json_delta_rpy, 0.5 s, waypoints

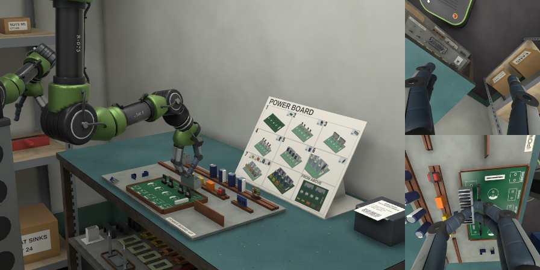R 445 -220 94, 1 0 -100, -97 24 -1, 0, tips 0 -8 145, 12 9 146, -12 8 147. L 324 412 175, 0 0 -100, -35 94 0, 126, tips 0 75 145, 12 -74 147, -12 -74 147. Base. Camera -686 -1255 654, 73 63 -28, 65 -76 0

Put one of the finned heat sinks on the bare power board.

{"right": {"position": {"x": -7.4, "y": -5.3, "z": -12.6}, "rotation": {"roll": -0.2, "pitch": 0.3, "yaw": 0.0}, "thumb": {"thumb_x": 0.0, "thumb_y": 11.4, "thumb_z": -5.3}, "index": {"index_x": 0.0, "index_y": -8.2, "index_z": -3.5}, "middle": {"middle_x": 0.0, "middle_y": -9.6, "middle_z": -4.1}}, "left": {"position": {"x": 0.3, "y": 0.1, "z": -0.1}}}
